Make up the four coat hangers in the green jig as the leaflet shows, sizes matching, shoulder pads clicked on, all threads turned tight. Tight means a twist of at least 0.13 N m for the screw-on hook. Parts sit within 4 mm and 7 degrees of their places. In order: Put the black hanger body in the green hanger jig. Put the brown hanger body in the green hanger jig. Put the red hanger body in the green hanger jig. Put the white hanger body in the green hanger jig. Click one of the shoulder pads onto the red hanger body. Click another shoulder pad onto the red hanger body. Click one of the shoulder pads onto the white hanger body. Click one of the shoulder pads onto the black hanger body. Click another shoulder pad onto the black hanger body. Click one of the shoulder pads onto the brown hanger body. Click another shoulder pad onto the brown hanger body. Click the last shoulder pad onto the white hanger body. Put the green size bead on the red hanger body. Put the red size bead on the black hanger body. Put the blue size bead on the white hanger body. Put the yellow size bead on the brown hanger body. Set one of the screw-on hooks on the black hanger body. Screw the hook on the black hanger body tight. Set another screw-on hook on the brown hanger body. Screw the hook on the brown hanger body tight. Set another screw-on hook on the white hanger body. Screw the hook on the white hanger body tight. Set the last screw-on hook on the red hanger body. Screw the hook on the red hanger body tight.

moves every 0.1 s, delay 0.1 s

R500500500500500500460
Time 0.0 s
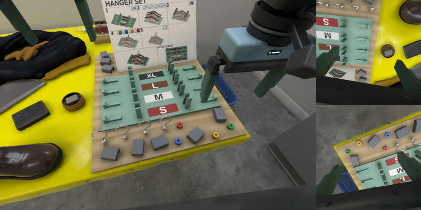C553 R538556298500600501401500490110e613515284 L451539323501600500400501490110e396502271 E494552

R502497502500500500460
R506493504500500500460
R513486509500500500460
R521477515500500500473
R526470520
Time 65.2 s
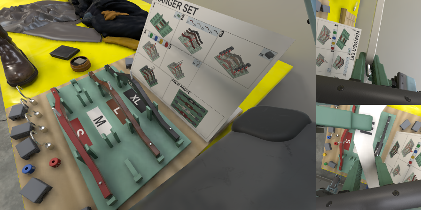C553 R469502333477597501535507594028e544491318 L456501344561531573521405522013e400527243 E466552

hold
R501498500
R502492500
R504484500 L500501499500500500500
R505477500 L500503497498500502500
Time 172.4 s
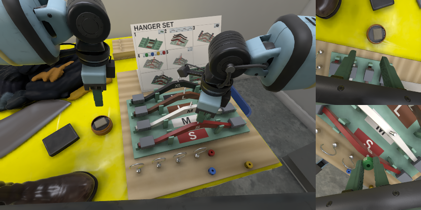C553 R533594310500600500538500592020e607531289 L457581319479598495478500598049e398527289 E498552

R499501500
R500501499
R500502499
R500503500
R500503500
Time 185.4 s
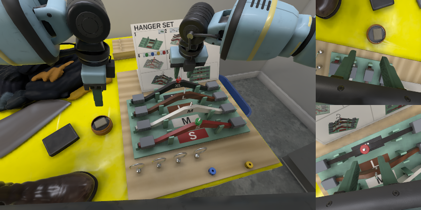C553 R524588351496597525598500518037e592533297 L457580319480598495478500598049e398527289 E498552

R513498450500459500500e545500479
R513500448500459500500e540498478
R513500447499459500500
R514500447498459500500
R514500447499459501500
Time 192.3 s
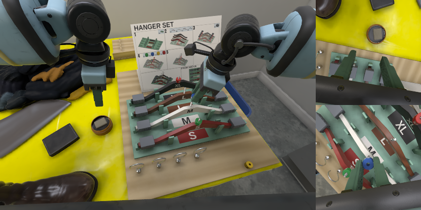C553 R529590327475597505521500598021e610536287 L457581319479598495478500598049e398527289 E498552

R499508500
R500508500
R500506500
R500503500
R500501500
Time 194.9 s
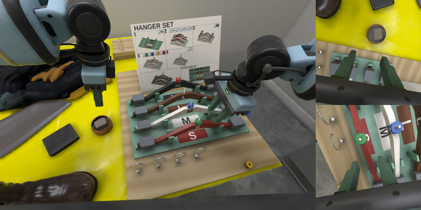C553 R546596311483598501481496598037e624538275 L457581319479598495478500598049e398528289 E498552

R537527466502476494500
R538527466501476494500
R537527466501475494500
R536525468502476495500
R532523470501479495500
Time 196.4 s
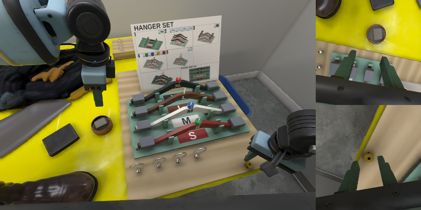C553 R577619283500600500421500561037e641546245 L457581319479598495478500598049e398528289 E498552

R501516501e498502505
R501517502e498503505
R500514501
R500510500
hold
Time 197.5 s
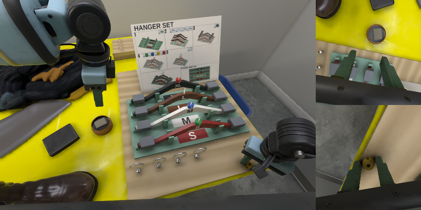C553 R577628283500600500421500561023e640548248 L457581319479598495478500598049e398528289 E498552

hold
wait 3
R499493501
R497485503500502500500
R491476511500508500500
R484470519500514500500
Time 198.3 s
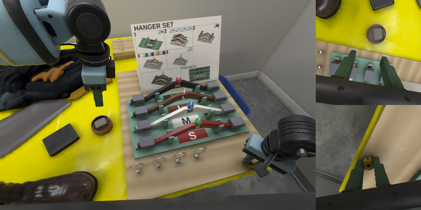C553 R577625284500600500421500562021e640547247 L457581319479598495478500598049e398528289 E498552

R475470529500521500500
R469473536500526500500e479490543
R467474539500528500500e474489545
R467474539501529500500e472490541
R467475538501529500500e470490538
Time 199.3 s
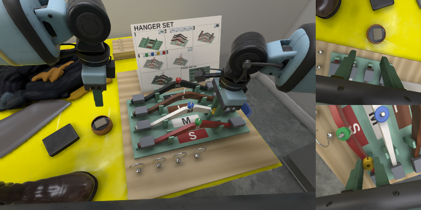C553 R546596320500600500504500600021e614536284 L457581319479598495478500598049e398528289 E498552

R467474538500529500500
R468476537501528500500
R473486532501524500500
R481498524501518499500
R490508513501510500500e483500507
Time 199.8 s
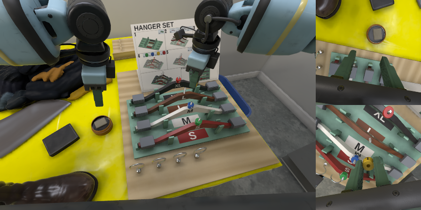C553 R529583340500600500553500585021e593531296 L457581319479598495478500598049e398528289 E498552

R496512505501504500500
R500508501
R500503500
hold
hold
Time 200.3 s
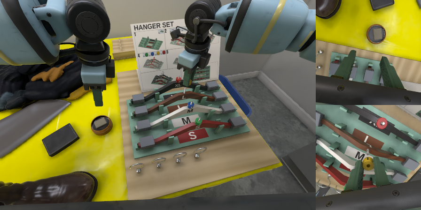C553 R526586344500600501561499580021e589531298 L457580319479598495478500598049e398527289 E498552

R498505501
R496509503499500500500
R497511503
R498509502
R500508500
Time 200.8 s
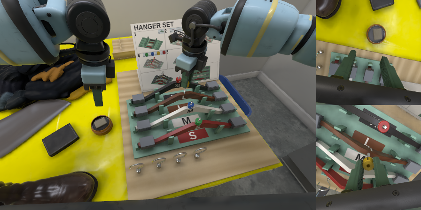C553 R525590345500600500561500580021e587533299 L457580319479598495478500598049e398527289 E498552

R500507500
R500507500
R500506500
hold
hold
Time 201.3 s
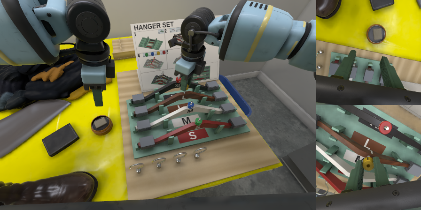C553 R525594345500600500561500580021e587535299 L457580319479598495478500598049e398527289 E498552

hold
R500506500
R500512500
R500515500
R500513500500500500513
R500508500
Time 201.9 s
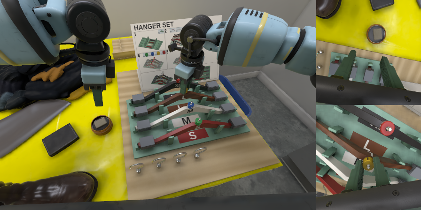C553 R525598345500600500561500580022e587537299 L457580319479598495478500598049e398527289 E498552

hold
hold
R500499500
R500493500
R500484499500499500503
R501476493500494500500
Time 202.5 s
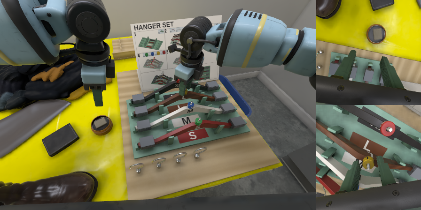C553 R525598345500600500561500580034e587538299 L457580319479598495478500598049e398527289 E498552

R502473484500487500500
R504480471500476501500
R506489459500466501500
R508495453500460500500e527495488
R508497450500458500500e524494488
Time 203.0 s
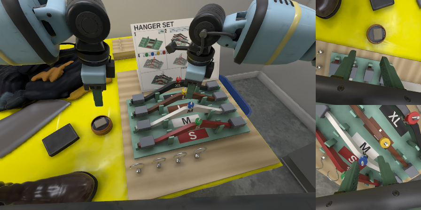C553 R527588330500600500523500597037e595533296 L457580319479598495478500598049e398527289 E498552

R507498449499457500500
R507498449499457500500
R507498449499457500500
R508500450499459500500
R506507457499465500500
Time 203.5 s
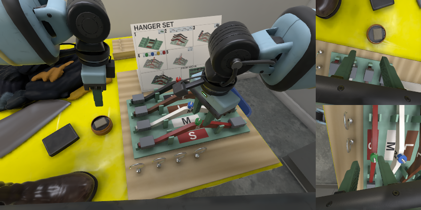C553 R531587300500600501441500581037e608532289 L457581319480598495478500598049e398527289 E498552

R505516467499472500500e507508496
R503529481499483500500e503513499
R501537492499493500500e501518501
R500532497
R500521499
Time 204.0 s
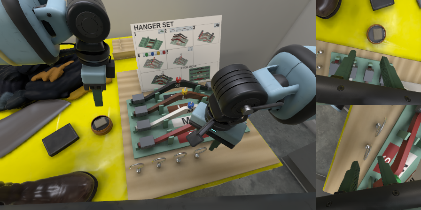C553 R533600291500600500421501561037e610538288 L457580319479598495478500598049e398528289 E498552

R500511500
hold
hold
hold
R501508500501499500500
R503517500501498500500
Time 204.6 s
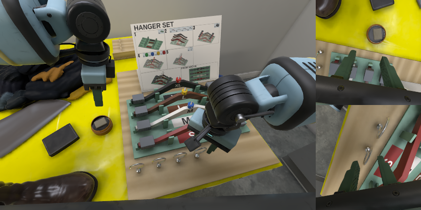C553 R533604291500600500421500561037e609541288 L457580319479598495478500598049e398527289 E498552

R503527500
R501533501
R500532500
R500525499
R501514500
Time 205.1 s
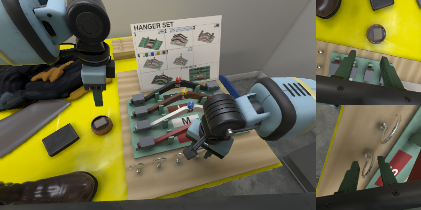C553 R534618291500600500420500560037e609549288 L457580319479598495478500598049e398527289 E498552

hold
R500500500
R499499500500500500463
hold
R500500500
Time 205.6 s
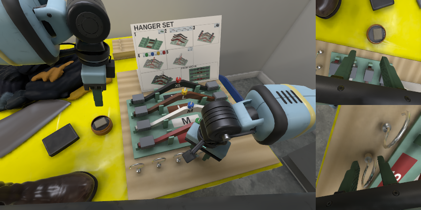C553 R534621291500600500420500560029e609551288 L457580319479598495478500598049e398527289 E498552

hold
hold
hold
hold
hold
R500492500
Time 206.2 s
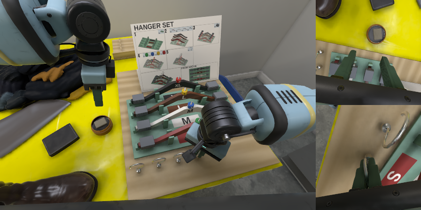C553 R534621291500600500420500560004e609552288 L457580319479598495478500598049e398527289 E498552

R500483500e501487501
R500469501e501479501
R500458500e503474500
R500451500
R500449501
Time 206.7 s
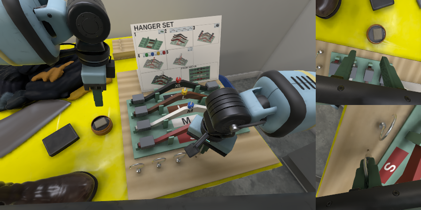C553 R534607291500600501420500560004e610541287 L457581319479598495478500598049e398527289 E498552

R499451504
R498456510499502500500
R496467522499504500500
R494478534500506500500e490487505
R493487544500508500500e488492507
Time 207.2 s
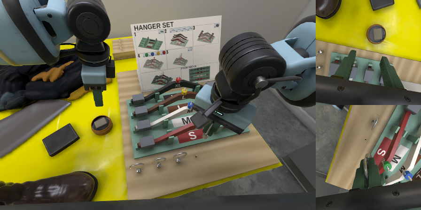C553 R533585296500600500422500562004e610532287 L457581319479598495478500598049e398528289 E498552

R492491549500509500500e485495509
R491493552501510500500
R491495552501510500500
R492494552501509500500
R492494552501509500500
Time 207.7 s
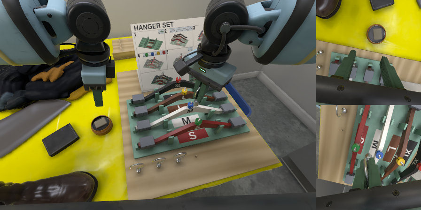C553 R529579321500600499433500574004e600529293 L457581319479598495478500598049e398527289 E498552

R491494552501510500500
R491494551501510500500
R492494551501510499500
R492496549501509499500
R493504540501507499500
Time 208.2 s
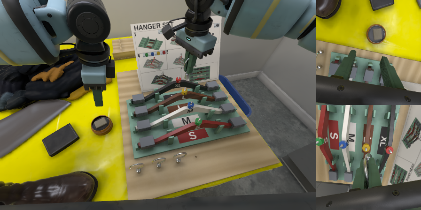C553 R524575349500600499447500585004e583529299 L457581319479598495478500598049e398527289 E498552

R495511529501505500500
R498515517501503500500
R500514507
R500509501
R500503500
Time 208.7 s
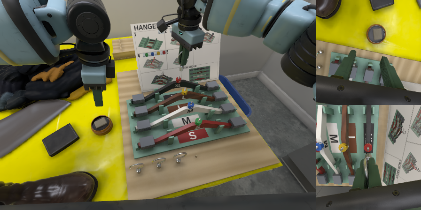C553 R522580362500600500455500589004e570532302 L457581319479598495478500598049e398527289 E498552

hold
hold
R498504499
R496509497
R496511497
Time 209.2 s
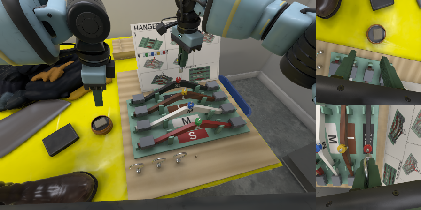C553 R521582362500600500455500589004e570532302 L457581319479598495478500598049e398527289 E498552

R498509499
R500508500
R500507500
R500506500
R500505500
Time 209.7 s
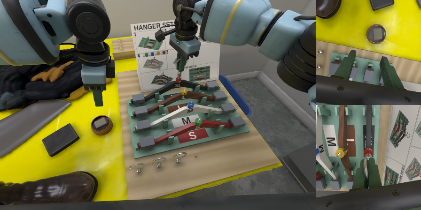C553 R521587362500600500455500589004e570535302 L457581319479598495478500598049e398527289 E498552

hold
R500501500
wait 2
R500503500
R500506500500502500500
R500505500500512500500e500499500
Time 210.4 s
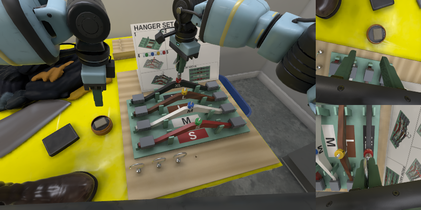C553 R520588362500600500455500589004e570536302 L457581319479598495478500598049e398527289 E498552

R500503500500524500500e501497499
R500503500500540499500
R500503500500552499500
R500503500500558500500
R500503500500560500500
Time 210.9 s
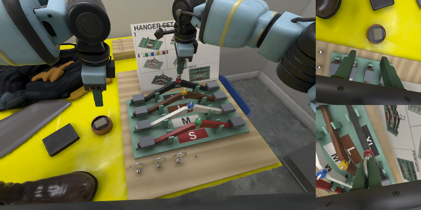C553 R520589362500600500508500600004e570535302 L457581319479598495478500598049e398528289 E498552

R500503500500560499500
R500503500500559499500
R500503500500560500500
R500503500500560500500
R500503500500560499500
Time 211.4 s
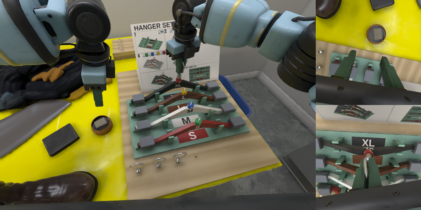C553 R520589362500600500592500539004e570535302 L457581319479598495478500598049e398528289 E498552

R500503500500559499500e498496500
R500503500500559500500
R500503500500560499500
R500503500500560499500
R500503500500560500500
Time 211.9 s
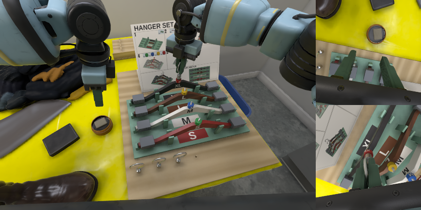C553 R521589362500600500569500428004e570533302 L457581319479598495478500598049e398528289 E498552

R500503500500560499500
R500503500500559499500
R500503500500559500500
R500503500500556500500
R500503500500536499500
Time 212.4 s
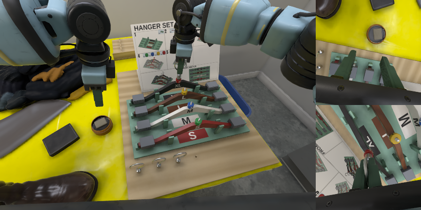C553 R521589362500600500468500405004e570532302 L457581319479598495478500598049e398528289 E498552

hold
R500503500500503500500
hold
hold
R500500500
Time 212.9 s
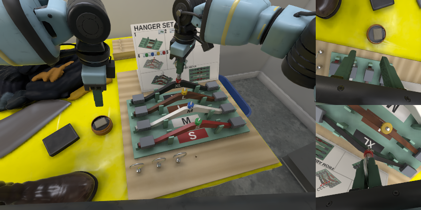C553 R521589362500600500449500414004e570532302 L457581319479598495478500598049e398528289 E498552

hold
hold
hold
R500502500500499500540
R500503500500497500540
R500502500500495500540
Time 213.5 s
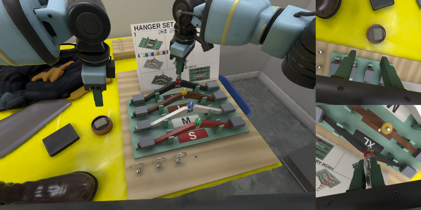C553 R521590362500600500450500413025e570533302 L457581319479598495478500598049e398528289 E498552

R500501500500491500532
R500500500500481500500
R500500500500470500500
R500500500500458500500
R500500500500449500500
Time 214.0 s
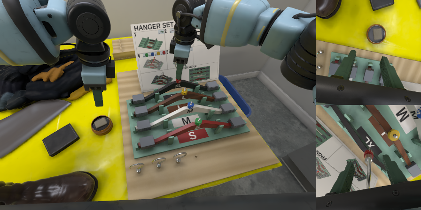C553 R521590362500600500493500400057e570533302 L457581319479598495478500598049e398528289 E498552

R500500500500445500500
R500501500499444500500
R500501500499443500500
R500500500500443501500
R500499500500444501500
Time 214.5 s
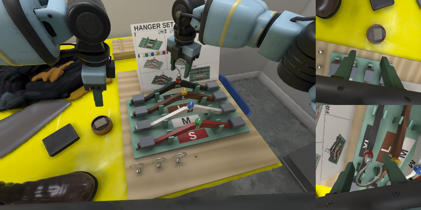C553 R520590362500600500576500435057e570535302 L457581319479598495478500598049e398528289 E498552

R500500500500444500500
R499500500500443500500
R500500500500443501500
R500500500500444501500
R500501500500444500500
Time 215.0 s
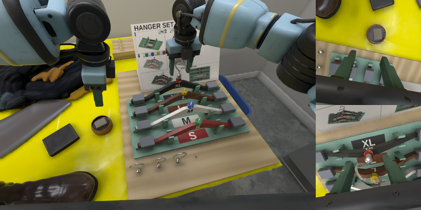C553 R521590362500600500594500533057e570536302 L457581319479598495478500598049e398528289 E498552

R500500500500443500500
R500500500500443500500
R500500500499444500500
R500500500499444500500
R500500500500444501500
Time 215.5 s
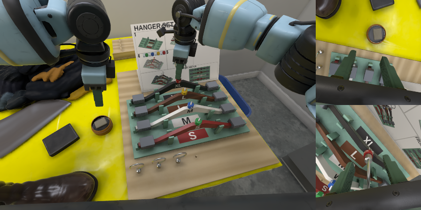C553 R520590362500600500518500598057e570537302 L457581319479598495478500598049e398528289 E498552

R500500500500443501500
R500500500500443501500
R500500500500444500500
R500500500500444500500
R500500500499443500500
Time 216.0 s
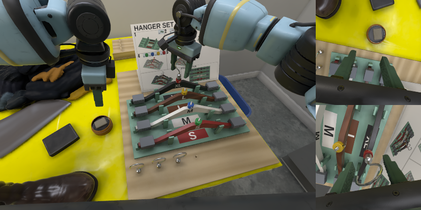C553 R521590362500600501424500565057e570537302 L457581319479598495478500598049e398528289 E498552

R500501500499443500500
R500501500500444501460
R500500500500444501460
R500499500500448500460
R500500500500468500460
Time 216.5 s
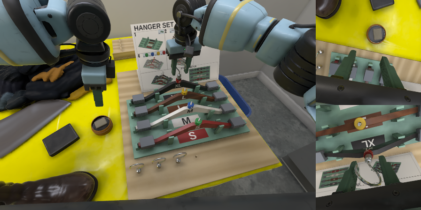C553 R520590362500600500409500459027e570538303 L457581319479598495478500598049e398528289 E498552

R500500500500493500500
R500500500500512500500e500497500
R500500500500525500500
R500500500500540499500
R500500500500551499500
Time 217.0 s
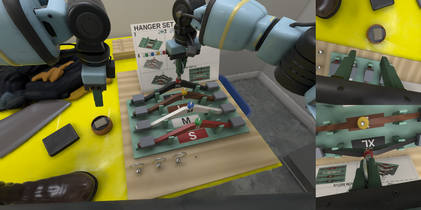C553 R520590362500600500401500484004e570537302 L457581319479598495478500598049e398528289 E498552

R500500500500556500500
R500500500500558499500
R500500500500558499500
R500500500500557499500
R500500500500557499500e500497499
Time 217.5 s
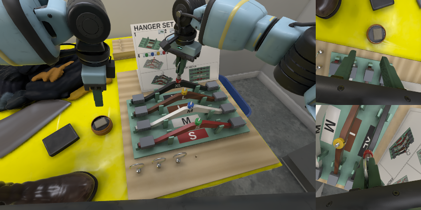C553 R521590362499600500437500578004e570537302 L457581319479598495478500598049e398528289 E498552

R500500500500558499500
R500500500500558499500
R500500500500557499500
R500500500500557499500
R500500499500558499500
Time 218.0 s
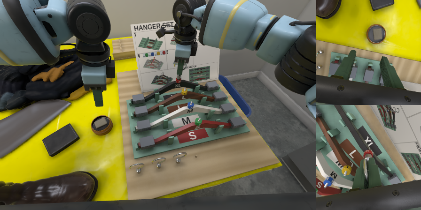C553 R521590362499600500528500596004e570537302 L457581319479598495478500598049e398528289 E498552

R500500499500558499500
R500500500500557499500e498494500
R500500500500557499500
R500500500500558499500
R500500500500558499500
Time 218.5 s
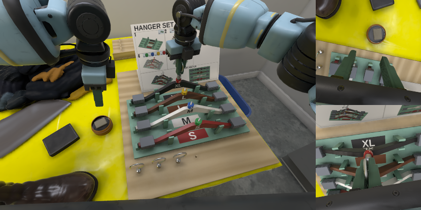C553 R520590362500600500598500522004e570535302 L457581319479598495478500598049e398528289 E498552

R500500500500557499500
R500499500500558500500
R500499500500558500500
R500499500500557500500
R500500500500557500500
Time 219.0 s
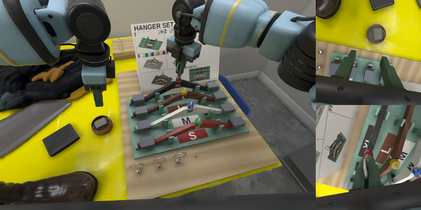C553 R520590362500600500566500425004e570535302 L457581319479598495478500598049e398528289 E498552

R500500500500558500500
R500500500500558500500
R500499500500557500500
R500499500500553500500
R500499500500534500500
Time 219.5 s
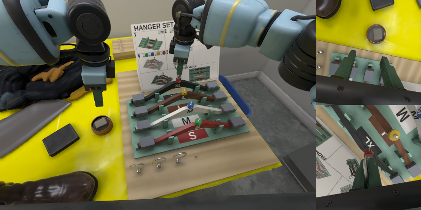C553 R520590362500600500467500406004e570534302 L457581319479598495478500598049e398528289 E498552

R500500500500513500500
hold
hold
R500500500500499500540
R500500500500497500540
